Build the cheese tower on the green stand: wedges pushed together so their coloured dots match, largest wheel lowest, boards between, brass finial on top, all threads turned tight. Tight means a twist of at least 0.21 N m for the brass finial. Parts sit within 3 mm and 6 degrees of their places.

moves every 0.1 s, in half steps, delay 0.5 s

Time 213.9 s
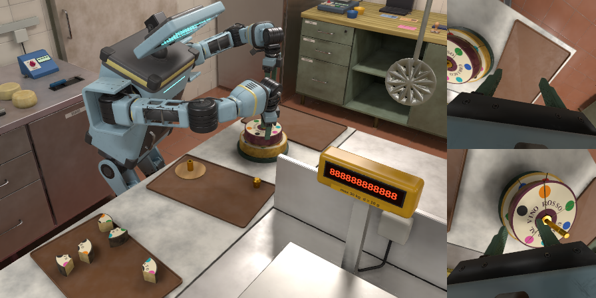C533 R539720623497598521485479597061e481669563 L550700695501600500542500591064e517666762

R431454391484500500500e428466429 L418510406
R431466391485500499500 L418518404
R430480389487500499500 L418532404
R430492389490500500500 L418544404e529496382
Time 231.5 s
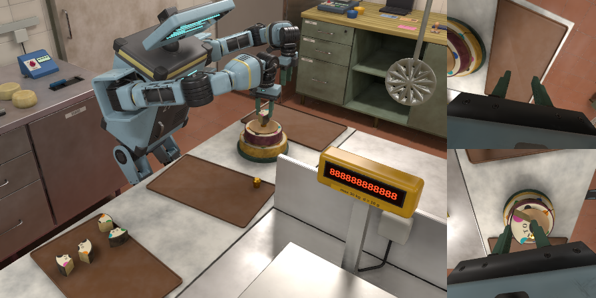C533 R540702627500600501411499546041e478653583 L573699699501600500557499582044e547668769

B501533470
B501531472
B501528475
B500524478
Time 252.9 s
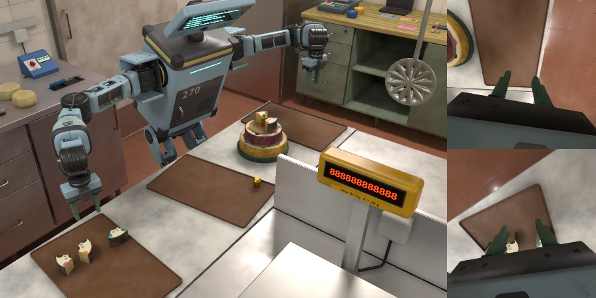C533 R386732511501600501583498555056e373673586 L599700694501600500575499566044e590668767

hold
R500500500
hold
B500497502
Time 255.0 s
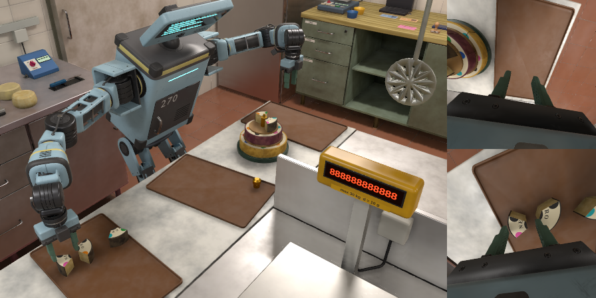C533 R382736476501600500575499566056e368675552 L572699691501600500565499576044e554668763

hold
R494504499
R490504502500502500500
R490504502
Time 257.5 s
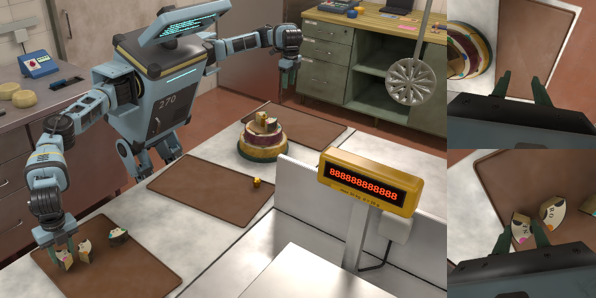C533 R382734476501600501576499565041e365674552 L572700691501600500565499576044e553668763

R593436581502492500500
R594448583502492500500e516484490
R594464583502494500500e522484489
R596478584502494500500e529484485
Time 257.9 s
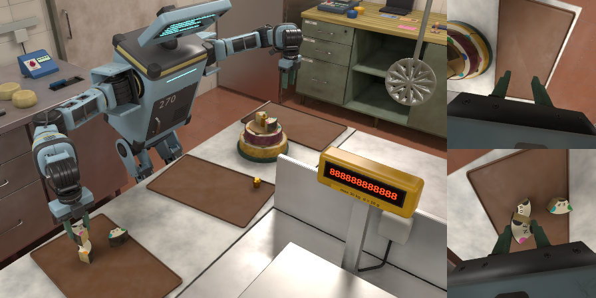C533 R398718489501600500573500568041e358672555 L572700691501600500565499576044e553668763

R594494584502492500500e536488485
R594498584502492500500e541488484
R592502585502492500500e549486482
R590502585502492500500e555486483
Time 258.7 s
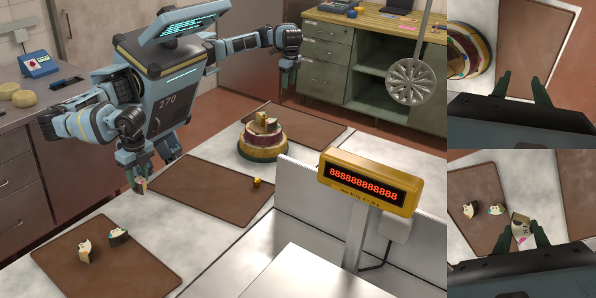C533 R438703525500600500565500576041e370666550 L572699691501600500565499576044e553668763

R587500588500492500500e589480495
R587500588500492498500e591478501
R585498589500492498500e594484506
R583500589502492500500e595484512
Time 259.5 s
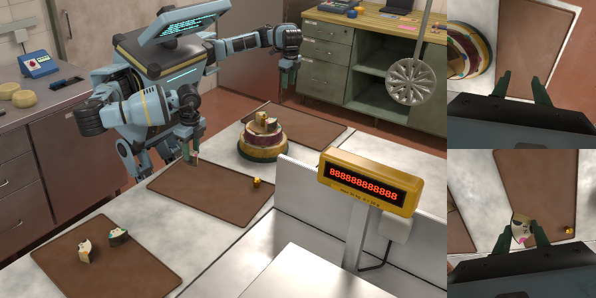C533 R474703560500600500557500582041e400660546 L572700691501600500565499576044e553668763

R581500592500492500500e595486551
R580500592502492500500e594488560
R580500592502494500500
R578500593500494498500
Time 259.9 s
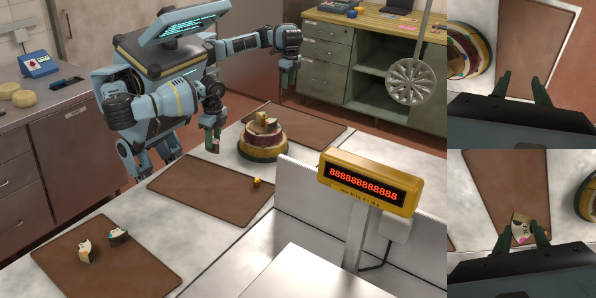C533 R495703582499600500552500586041e428656553 L572699691501600500565499576044e553668763

R578496594500492498500
R573500592500494500500e574498587
R564500577500496500500e558496581
R549500560
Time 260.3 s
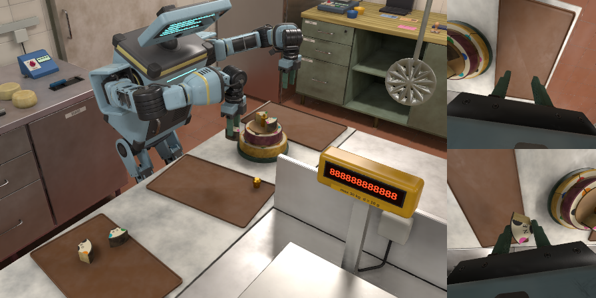C533 R512703602499600501547500588041e449654565 L572700691501600500565499576044e553669763

R529502536
R514498515
R505498503
R502500501
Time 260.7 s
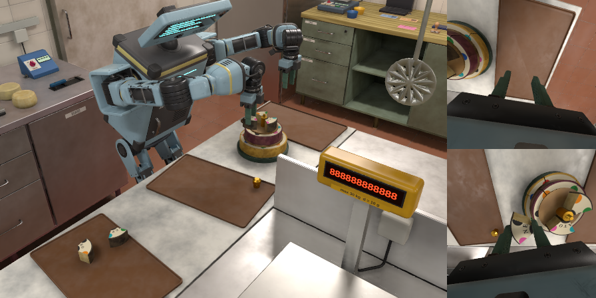C533 R529703622499600501543500590041e465654584 L572699691501600500565499576044e553668763

hold
hold
hold
hold
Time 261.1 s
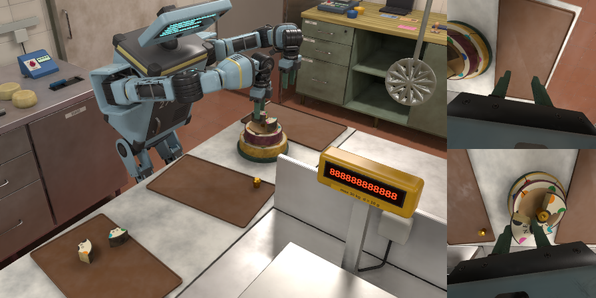C533 R535703629499600501542500591041e469654590 L572700691501600500565499576044e553668763

hold
R498510500
R498524499
R498538499
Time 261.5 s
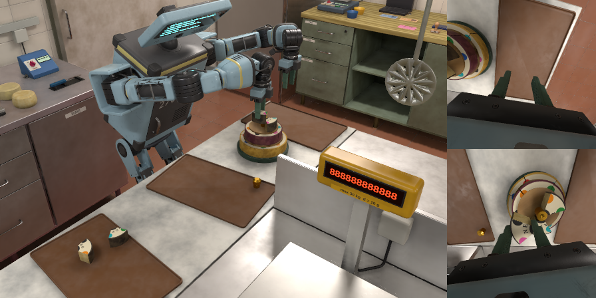C533 R535703629499600501542500591041e469655590 L572700691501600500565499576044e553668763

R498542500500500498500
R499540502
R500530500
R500518500
R500508500500500500510
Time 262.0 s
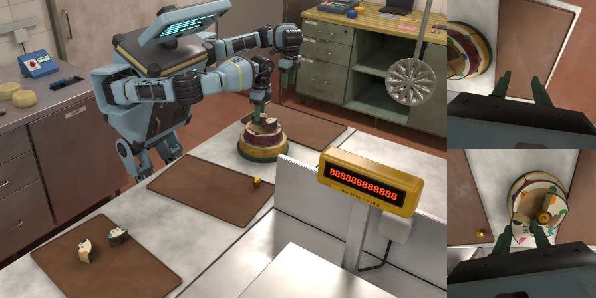C533 R535708628499600501542500591041e469657589 L572700691501600500565499576044e553668763

hold
hold
hold
R500498500502500500500
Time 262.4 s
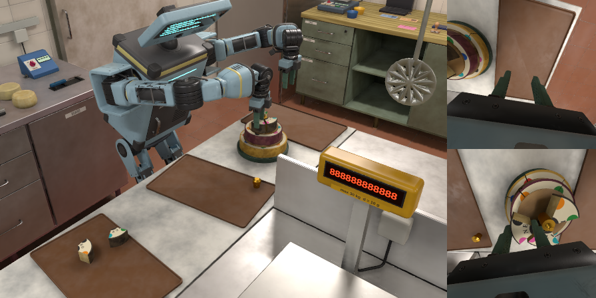C533 R535714629500600500542499591041e470660588 L572700691501600500565499576044e553668763

R500490500515500494500
R502484500532500486500e472508451
R502482500539500482500e463518441
R500484502535500483500
R502492510522500491500
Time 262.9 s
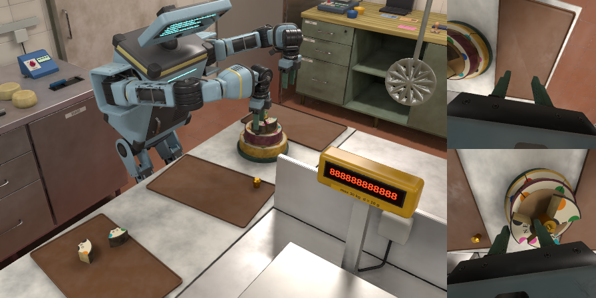C533 R535715629500600501542499591051e469661588 L572700691501600500565499576044e553668763

R506498515507500496489
R507502513
R504504509
R501504506
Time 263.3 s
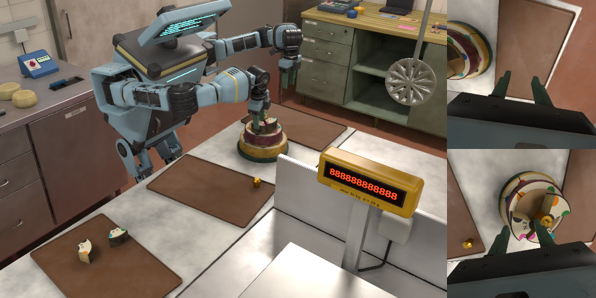C533 R535711629510597522541476588051e463665577 L571699691501600500565499576044e552668763

R501502504
R500500500
R499498496
hold
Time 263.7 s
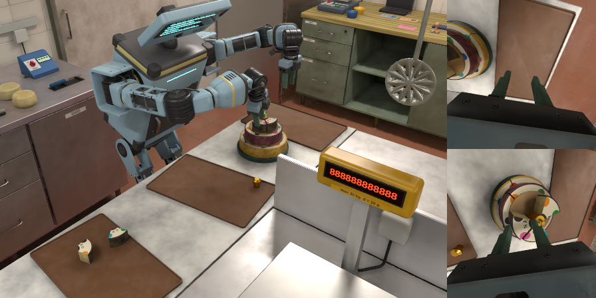C533 R536711631513595528540469586040e463666577 L572700691501600500565499576044e552668763

R500498498
hold
hold
R494490491
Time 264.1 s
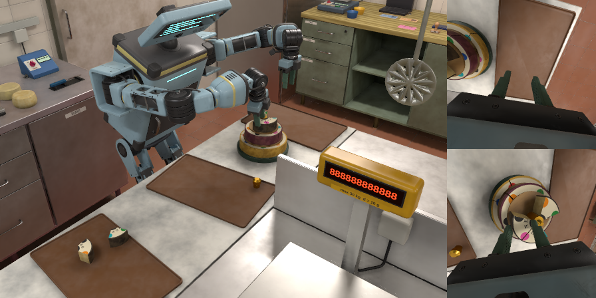C533 R536711631513595528540469586040e463666577 L572700691501600500565499576044e553668763

R487476479500502500517
R472464451500506500500
R456460426497510503500
R441470407491512506500e437476443
R435488400487514507500e434476446
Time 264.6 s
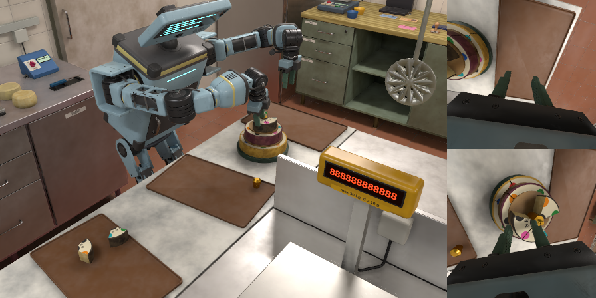C533 R535710631513595528540469586040e463666576 L572700691501600500565499576044e553668763

R432498397484514510500e433478452
R430500395480514513500
R428502398480514513500
R427502400482514512500
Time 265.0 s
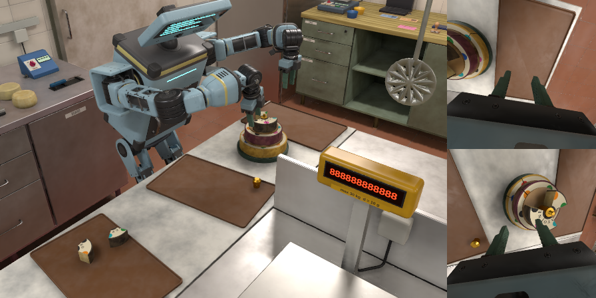C533 R526703616513596524546472584057e453661567 L572700691501600500565499576044e553668763

R425500403484514512500
R424500405488514511500e427494470
R425500409494514508500e419496472
R423500409497516503500e413506473
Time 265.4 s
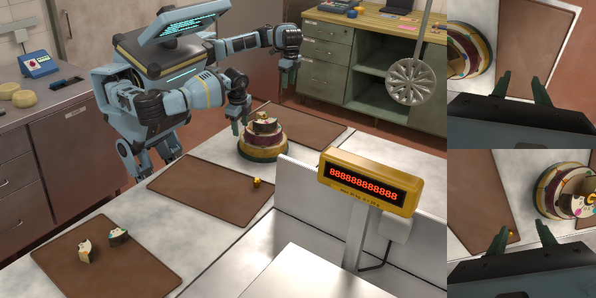C533 R511703594507599510557487581057e438658557 L572700691501600500565499576044e552668763

R421500410499516502500e410506478
R419502412499514502500
R422498414498514500500
R420500416500514500500
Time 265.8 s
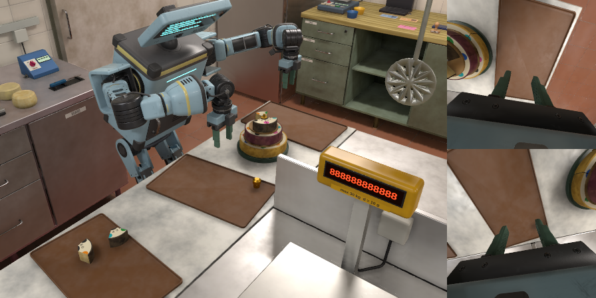C533 R494703574501600501566498575057e421657550 L572700691501600500565499576044e553668763

R417500417500514500500
R417500419500514500500
R415500420500514500500e428508507
R414500422499514502500
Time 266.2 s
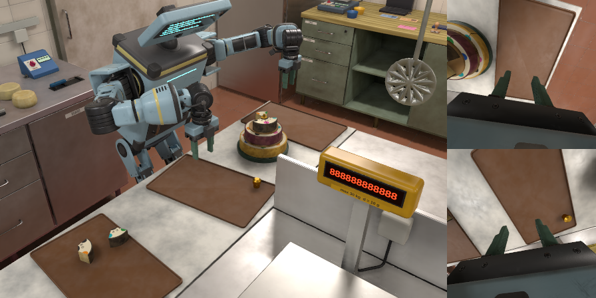C533 R477703554501600500574499567057e402660546 L572700691501600500565499576044e552668763

R412500422499514502500
R412506422500514500500
R410522425500514500500
R408538425500516500500
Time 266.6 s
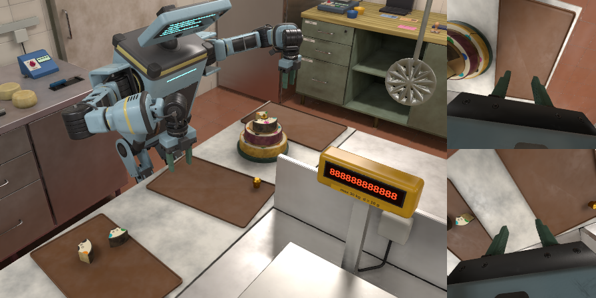C533 R459703537501600501581499559057e384663547 L572700691501600500565499576044e552668763

R407552428498516500500
R407564430498514500500
R405570430500514500500
R403570431500514500500
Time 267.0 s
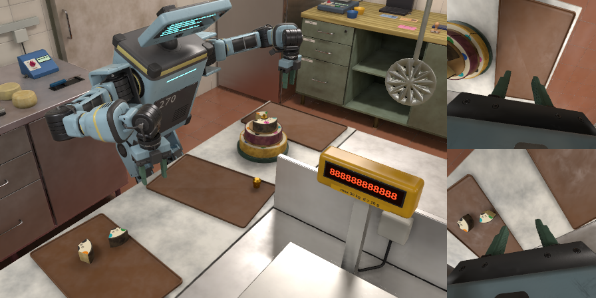C533 R439705520501600501586499550057e371667550 L572699691501600500565499576044e553668763

R402568433498514500500
R405566436498512500500
R417556446500508500500
R434544458500504500500
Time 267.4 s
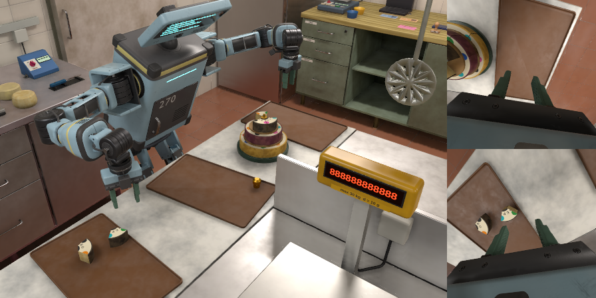C533 R422716507501600501591499542057e362671553 L572700691501600500565499576044e553668763

R461528474
R481514488
hold
hold
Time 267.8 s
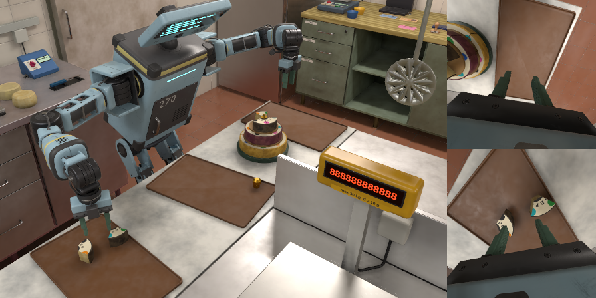C533 R399732492502600501595498532057e357675556 L571699691501600500565499576044e553668763

hold
R500500498
hold
hold
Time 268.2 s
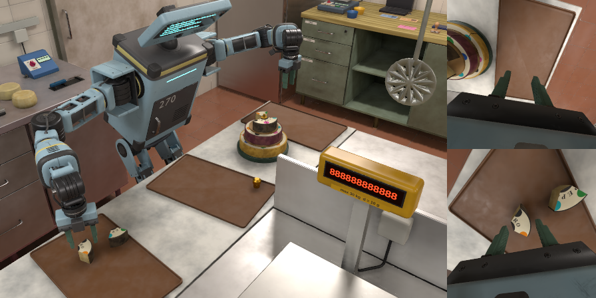C533 R393736488501600501595498532057e357675556 L572700691501600500565499576044e553668763

hold
hold
hold
R502502501
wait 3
R500510500
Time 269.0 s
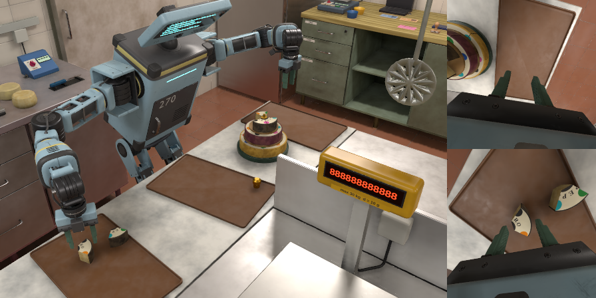C533 R393736488501600500595499532057e357675555 L572700691501600500565499576044e553668763

R500522500
R500528500500502502500
R500526500
R502518500
R500508500500500500481
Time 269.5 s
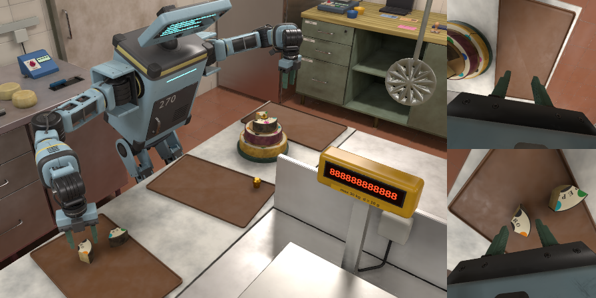C533 R393736488501600500595498532057e357675555 L572700691501600500565499576044e553668763

R500502500
hold
hold
hold
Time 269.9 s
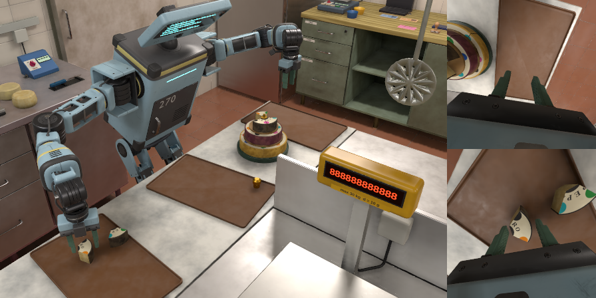C533 R393742488501600501595499531057e358676555 L572700691501600500565499576044e553668763

R500492500
R500480500
R500452500
R500424502
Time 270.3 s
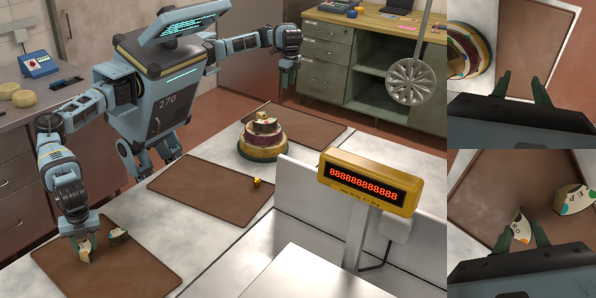C533 R393742488501600501595499531041e358676555 L572700691501600500565499576044e553668763

R505404505500496500500
R515396511500492500500
R542396529500482500500
R567402548500470500500
R585414564500460500500
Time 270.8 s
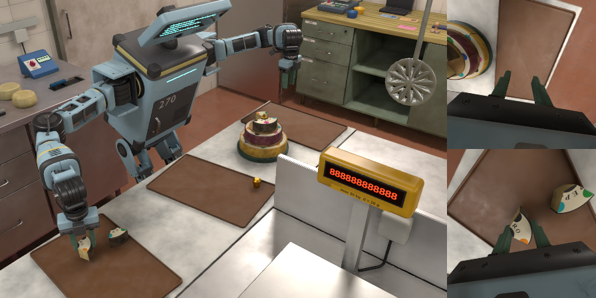C533 R393735488501600500595499531041e357675555 L572700691501600500565499576044e553668763

R596434574500454500500
R599460577500452500500e521486487
R597482580502452500500e528486487
R596494582502452500500
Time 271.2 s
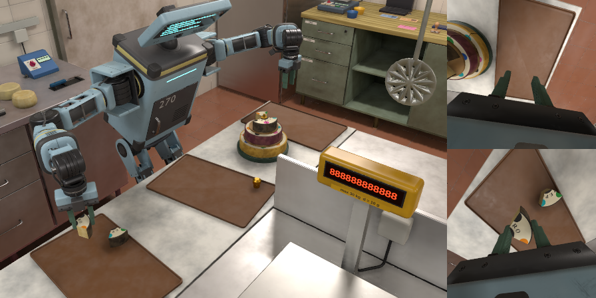C533 R397716491501600500593499537041e357673555 L571699691501600500565499576044e553668763

R593502581502454500500
R594502583500454500500
R592502585500452500500
R590500585502452500500e555490483
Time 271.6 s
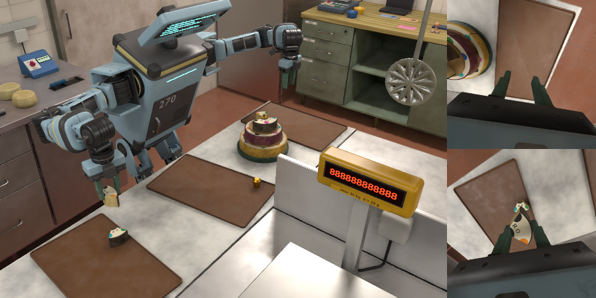C533 R419701508501600499573500568041e362669553 L572700691501600500565499576044e553668763

R586500586502454500500e564482485
R584500587500454500500
R584500587502454500500
R582504587502454500500
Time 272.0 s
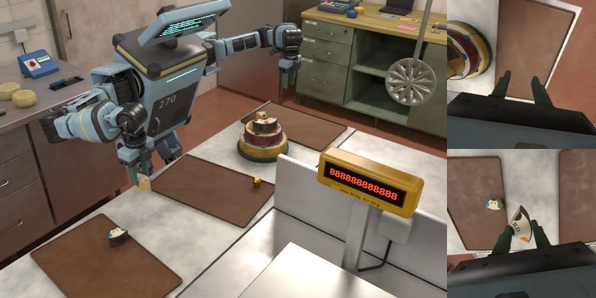C533 R437701523500600500549500587041e369669550 L572700691501600500565499576044e553668763

R581498590500452500500e587486496
R578498593500454500500e591484501
R578498594500454500500e594488506
R576498593502454500500e595492512
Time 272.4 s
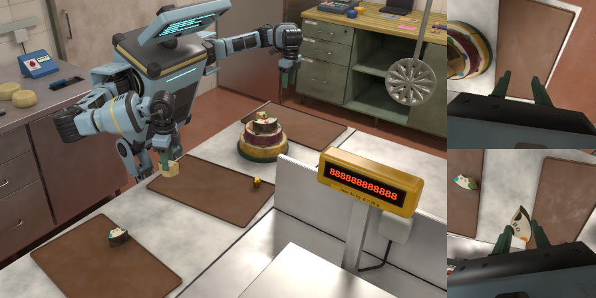C533 R458701544500600500511500599041e387666546 L572699691501600500565499576044e552668763

R576500595502454500500e599492520
R574502595500454500500e599492526
R573498598500454498500e599490534
R571500600500452500500e598490542
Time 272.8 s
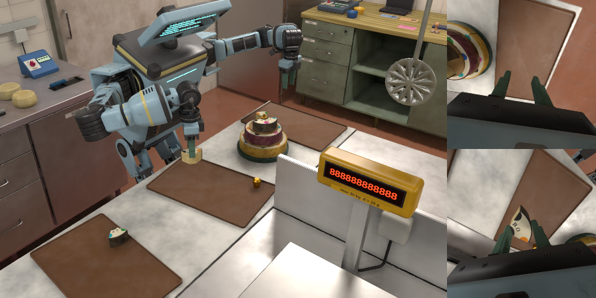C533 R476701564500600500476500597041e406663546 L572700691501600500565499576044e553668763

R569498601502454500500
R567500601502454500500
R567500601500454498500
R566500604500454498500e585494570
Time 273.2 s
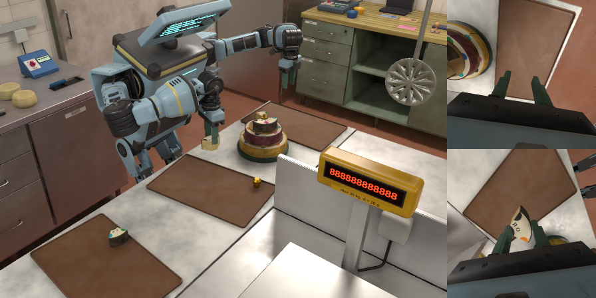C533 R492701584499600500444500583041e428661552 L572700691501600500565499576044e553668763

R562500604500454500500e581490579
R560502605500456500500
R560504603501462498500
R550510589501474498500
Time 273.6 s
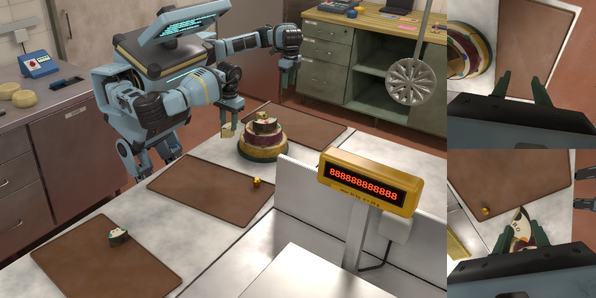C533 R507701606499600500419499558041e449660564 L572700691501600500565499576044e553668763

R537510569500484498500
R522508542500492500500
R511506520
hold
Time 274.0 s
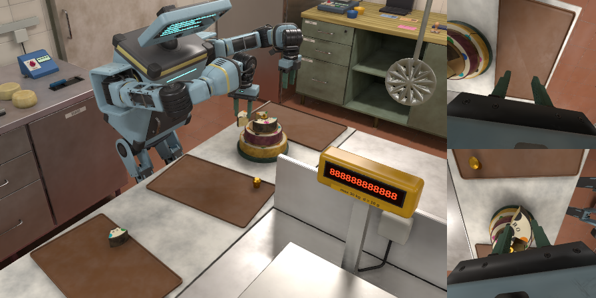C533 R519701626499600500405499531041e462659578 L572699691501600500565499576044e553668763

R502500501
hold
hold
hold
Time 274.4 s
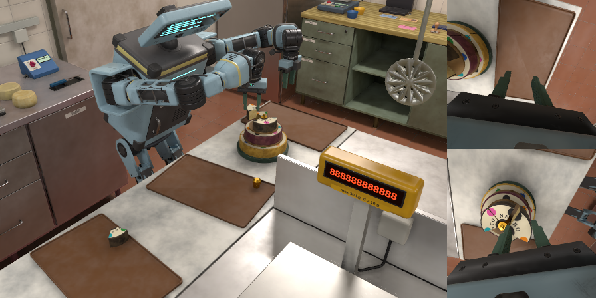C533 R528703642499600500401499517041e472661592 L572700691501600500565499576044e553668763

hold
hold
hold
hold
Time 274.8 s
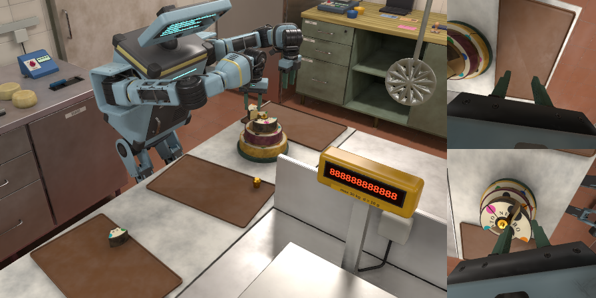C533 R529703642499600500402499517041e472661593 L572700691501600500565499576044e553668763

R498498499
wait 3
R500510498498500499500
R497520497496502499500e500500498
R498530499
R500534498498500500500
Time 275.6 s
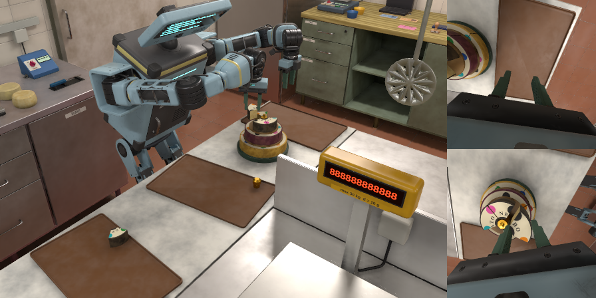C533 R529703642500600500402499517041e472661592 L572700691501600500565499576044e553668763

R500534500
R500524500
R500514500
R500506500500500500510
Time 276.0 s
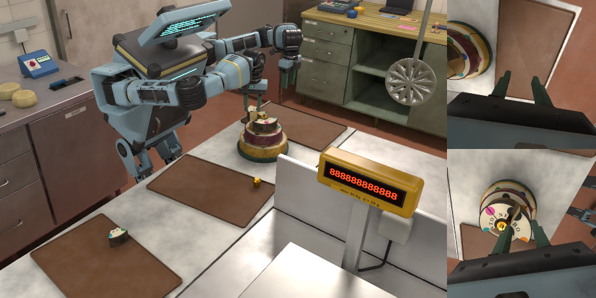C533 R528706642500600498402500518041e472661592 L572700691501600500565499576044e553668763

hold
hold
hold
R500500500499500496500
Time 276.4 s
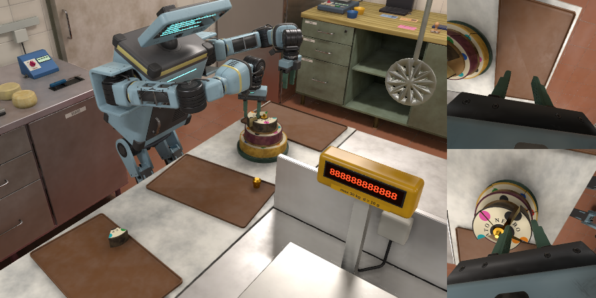C533 R528712642500600498402500518041e472665591 L572700691501600500565499576044e553668763

R502498500500500482500
R502494500498500467500
R502492500497500460500
R504492499495500462500
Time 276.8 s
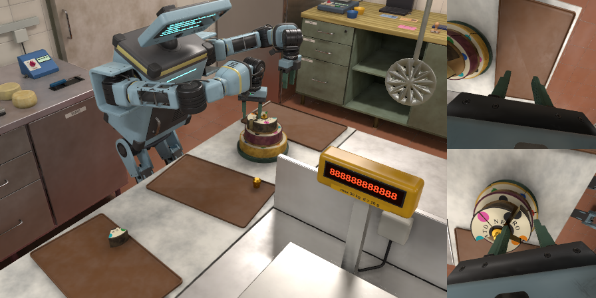C533 R528713642500600498402500518051e472665591 L572700691501600500565499576044e553668763

R508496498496500476500
R512500499498500492489
R512502497500500500500
R508502498e500496502
